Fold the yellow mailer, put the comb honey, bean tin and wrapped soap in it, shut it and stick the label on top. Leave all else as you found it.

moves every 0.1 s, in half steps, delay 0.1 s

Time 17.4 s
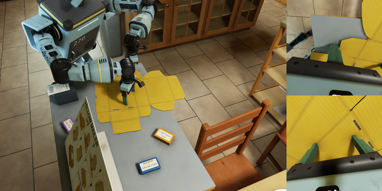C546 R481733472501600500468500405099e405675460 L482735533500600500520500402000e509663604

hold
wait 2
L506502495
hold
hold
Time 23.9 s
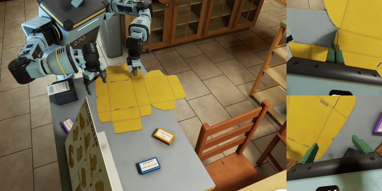C546 R441706464500600500444500417100e367663447 L486727513500600500520500402002e501662589

L541502520500530500500
L544500520501534499500
L546500518501538499500e511498522
L543500515500540500500e510500518
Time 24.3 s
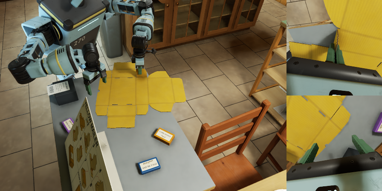C546 R441706464500600500444500417100e367663447 L494727517500600500499500400002e504663593

L539500514500540500500e509502516
L536500511500540500500e506504510
L531500508501540499500e504504507
L525500504501538499500e502506506
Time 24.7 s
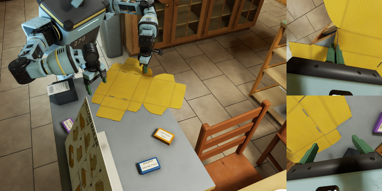C546 R441706464500600500444500417100e367664447 L503727520500600500469500405002e506663597

L520502504500532500500e503504503
L515500502500524500500
L507500502500514500500
hold
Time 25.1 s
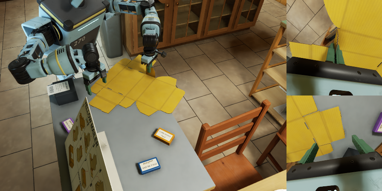C546 R441706464500600500444500417100e367664447 L507727521500600500448500415002e506664598

L500500500
hold
R506504498 L500500500500500500527
R538520485
